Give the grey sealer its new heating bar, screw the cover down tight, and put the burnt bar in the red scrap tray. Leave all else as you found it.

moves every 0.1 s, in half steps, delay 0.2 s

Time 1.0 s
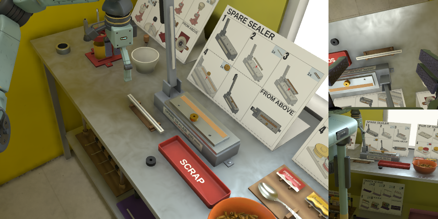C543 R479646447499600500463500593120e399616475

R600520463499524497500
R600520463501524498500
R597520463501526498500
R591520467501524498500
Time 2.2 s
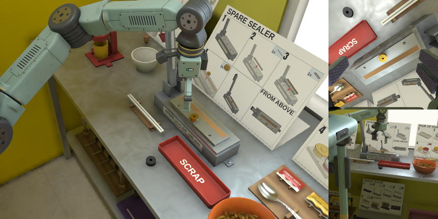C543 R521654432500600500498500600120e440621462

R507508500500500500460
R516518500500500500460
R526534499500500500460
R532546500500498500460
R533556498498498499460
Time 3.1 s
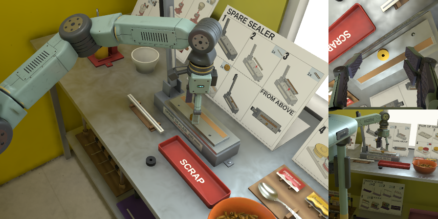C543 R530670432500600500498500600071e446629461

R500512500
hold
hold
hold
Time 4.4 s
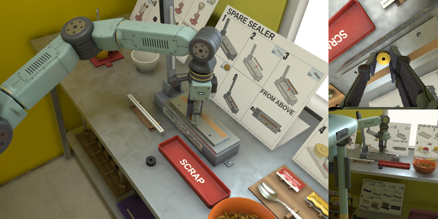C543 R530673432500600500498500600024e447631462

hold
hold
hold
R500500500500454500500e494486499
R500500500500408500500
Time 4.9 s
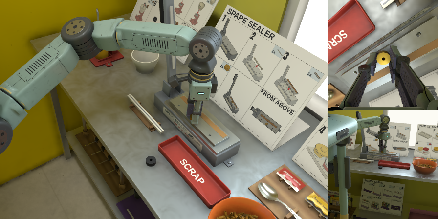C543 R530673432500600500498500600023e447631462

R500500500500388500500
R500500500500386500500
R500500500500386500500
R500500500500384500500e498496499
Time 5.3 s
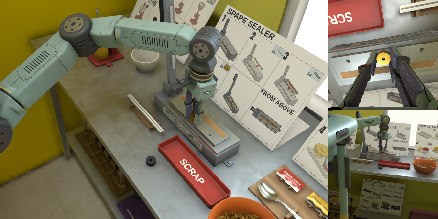C543 R530673432500600500440500580023e445626461

R500500500500384500500
R500500500500386500500e499502502
R500500500500384500500e501506503
R500500500500386500500
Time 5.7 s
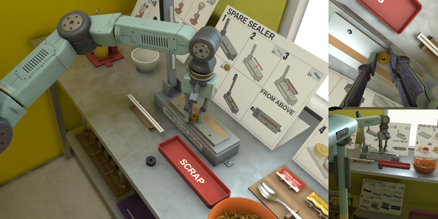C543 R530673432500600500400500509023e445625460

R501500498500384500500e500504500
R501500498500386500500
R501500498500386500500
R501500498500388500500e502504501
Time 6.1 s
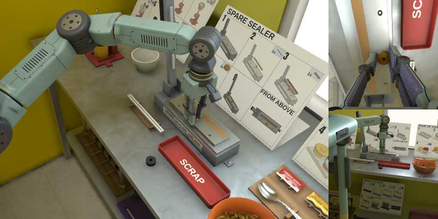C543 R530673433500600500427500431023e445625460

R501500498498384499500
R501500498498384499500e500498500
R501500498500384500500e502506501
R501500498500386500500
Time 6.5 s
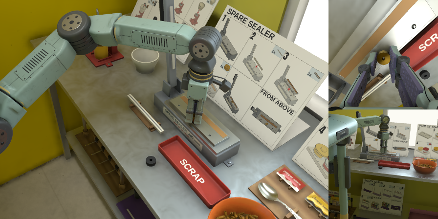C543 R530673433500600500501500400023e445625460

R501500498498388499500e502502501
R503500499498386499500e503506502
R503500499500384500500
R503500499500384500500e498498499
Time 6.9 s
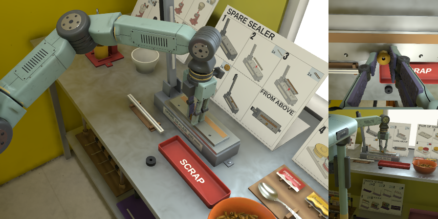C543 R530673432500600500574500433023e445626460

R503500499500386500500e499504502
R503500499500386500500
R503500499500388500500
R502500501500396500512
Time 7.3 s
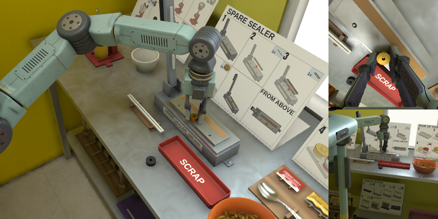C543 R530673432500600500599500510023e445625460

R502500501500430500500
R502500501500472500500
hold
hold
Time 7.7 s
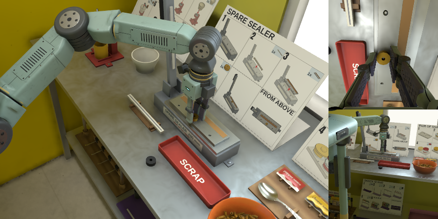C543 R530673432500600500576500565031e444622459

R500500500500500500500
hold
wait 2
R500500500500516500500
R500500500500538500500
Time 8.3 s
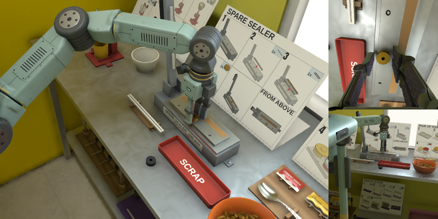C543 R530673432500600500575500566035e444622459

R500500500500568500500
R498500499500594500500
R500500500500608500500
R500500500500608500500
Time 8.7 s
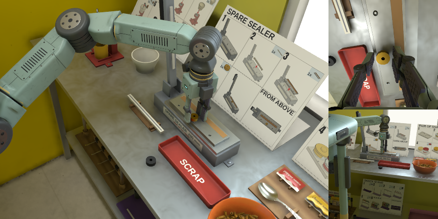C543 R530673432500600500597500525035e445624460

R500500500501612498500
R498500499500614500500
R500500500500612500500
R500500500500610500500
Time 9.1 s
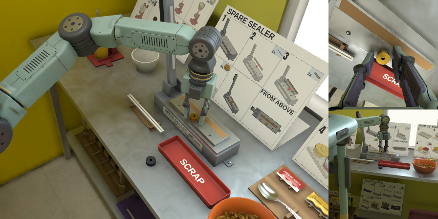C543 R530673432500600500585500447035e446628461

R500500500500612500500
R500500500500610500500
R500502500500612500500
R500500500501610498500
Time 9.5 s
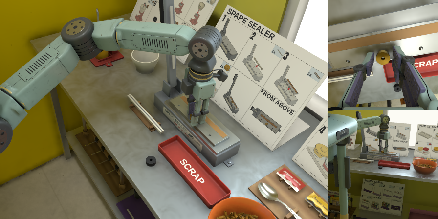C543 R530673432500600500521500402035e447632462

R500500500501610498500
R500500500500612500500
R500500500500612500500
R500500500500610500500e501498498
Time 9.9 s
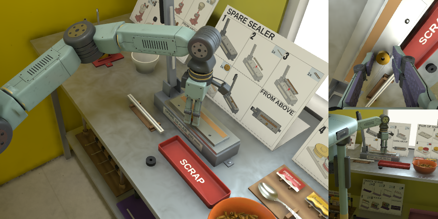C543 R530673432500600500444500417035e448635463

R500500500500610500500
R500500500500610500500
R500502500500612500500
R500500500501610498500e498488499
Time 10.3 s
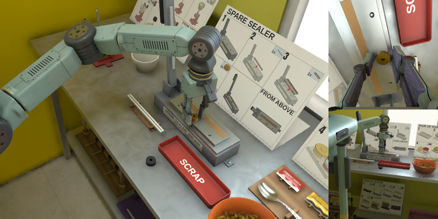C543 R530673432500600500401500484035e448636463

R500500500501612498500
R499498502502612501500
R500502500500612500500
R500500500500610500500e500502500
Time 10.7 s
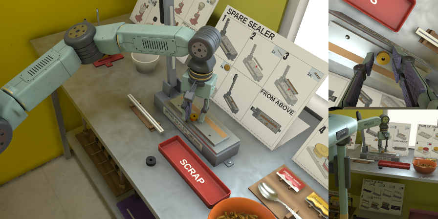C543 R530673432500600500420500560035e448636463

R500500500500608500500e494486499
R500498500500602500484
R500500500500566500500
R502502501500528500500
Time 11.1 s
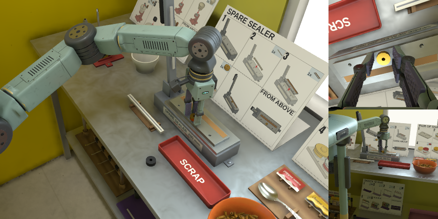C543 R530673432500600500485500599035e448635463

R500500500
hold
hold
hold
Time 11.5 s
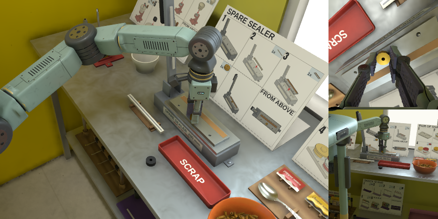C543 R530673432500600500498500600024e448636463

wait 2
R500498500500454500500
R500498500500408500500
R500498500500388500500
R500498500500386500500
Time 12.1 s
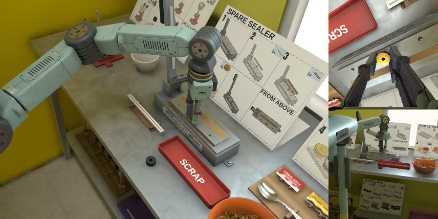C543 R530673432500600500467500594024e448635463

R500498500500386500500
R500498500500384500500
R500498500500386500500
R501498498500384500500e492474493
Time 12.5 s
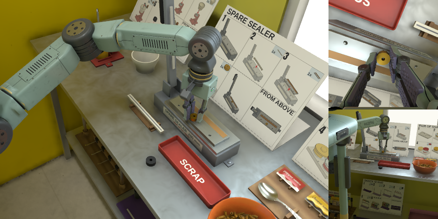C543 R530673432500600500408500539024e447631462

R501498498500386500500
R501498498500386500500
R500498500500386500500
R500498500498384499500e498496499
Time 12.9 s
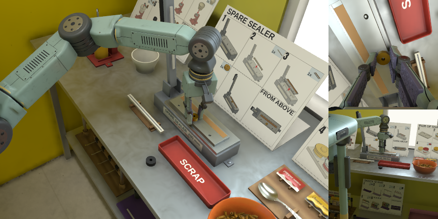C543 R530673432500600500409500459024e445626461

R500498500498384499500
R501498498498386499500e500498500
R501498498500386500500e503506502
R501498498500386500500
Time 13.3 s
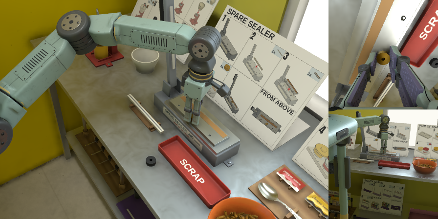C543 R530673432500600500470500405024e445625460

R500498500500386500500e499494497
R500498500500386500500e500502500
R500498500498384499500
R500498500498386499500e502502501
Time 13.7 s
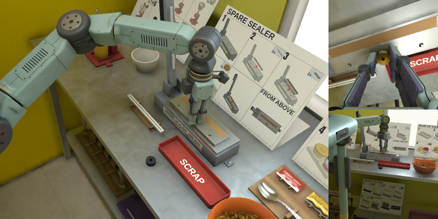C543 R530673432500600500551500414024e445625460

R500498500500386500500e502504501
R500498500500384500500
R500498500500386500500e503502499
R500498500500386500500
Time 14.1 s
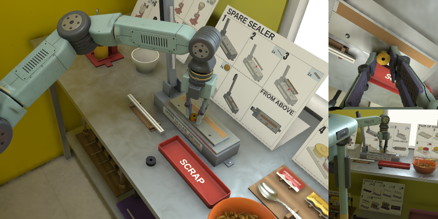C543 R530673432500600500598500479024e445625460

R500498500500390500500
R500498500500394500511e496486495
R500498500500432500500
R500500500500470500500
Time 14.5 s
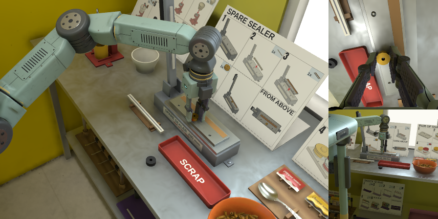C543 R530673432500600500583500555025e444623460

hold
hold
hold
hold
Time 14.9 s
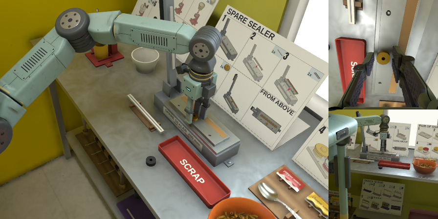C543 R530673432500600500575500566035e444623460

hold
R500500500500546500500
R500500500500592500500
R500500500500612500500
R500500500500614500500
R500500500500612500500
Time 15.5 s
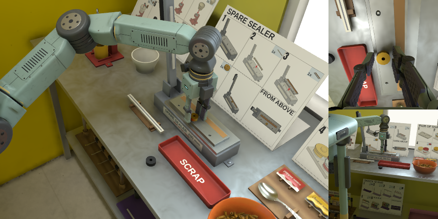C543 R530673432500600500596500529035e445626461

R500500500500614500500
R500500500500614500500
R500500500500614500500
R500500500500614500500
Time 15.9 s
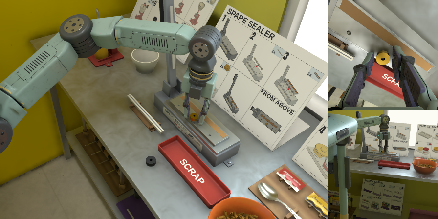C543 R530673432500600500586500449035e446630462

R500500500501616498500
R500500500501612498500
R500500500500614500500
R500500500500614500500
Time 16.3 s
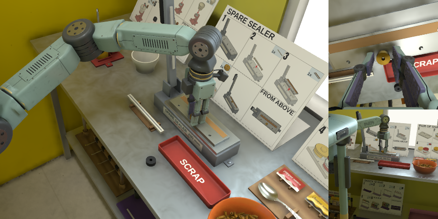C543 R530673432501600500520500402035e447634463

R500500500500612500500
R500500500500616500500e501498498
R500500500500614500500
R500500500501616498500
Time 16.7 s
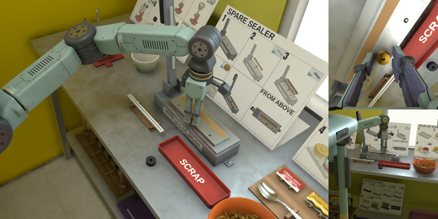C543 R530673432500600499442500419035e448636463

R500502500501616498500
R500500500502612501500e499494497
R500500500502616501500e498484496
R500498500500614500500
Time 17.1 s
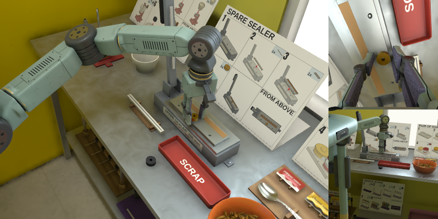C543 R530673432500600500401500490035e448636463

R500500500500614500500
R500500500500616500500
R500500500500614500500e497488498
R500500500500614500500
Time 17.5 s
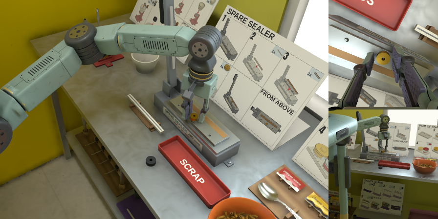C543 R530673432500600500425500566035e448637463

R499500502500602500485
R500502500500568500500
R500500500500528500500
hold
